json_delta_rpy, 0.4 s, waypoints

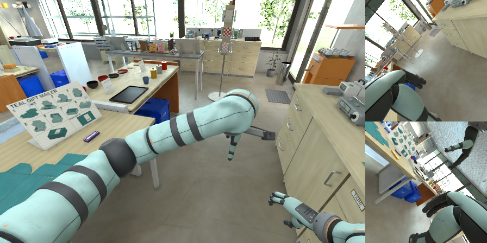R 423 -179 193, 37 14 -92, 68 64 37, 44, tips 13 11 104, 17 68 105, 4 68 105. L 516 -19 335, 0 0 -100, -100 0 0, 81, tips 13 10 103, 18 -89 104, 3 -89 105. Base. Head 14 31. Camera 99 24 689, 80 21 -56, 25 -97 -1

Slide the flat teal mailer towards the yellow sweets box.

{"right": {"position": {"x": -1.8, "y": 0.0, "z": 0.8}, "rotation": {"roll": 0.0, "pitch": -0.1, "yaw": 0.0}, "thumb": {"thumb_x": 0.1, "thumb_y": -0.2, "thumb_z": 0.0}, "index": {"index_x": 0.0, "index_y": -0.5, "index_z": 0.0}, "middle": {"middle_x": 0.0, "middle_y": -0.4, "middle_z": 0.0}}, "left": {"position": {"x": -1.8, "y": 0.1, "z": 1.0}, "rotation": {"roll": 0.0, "pitch": -0.1, "yaw": 0.0}}, "base": {"forward": 36.8, "left": -42.2, "turn_left": 7.4}}
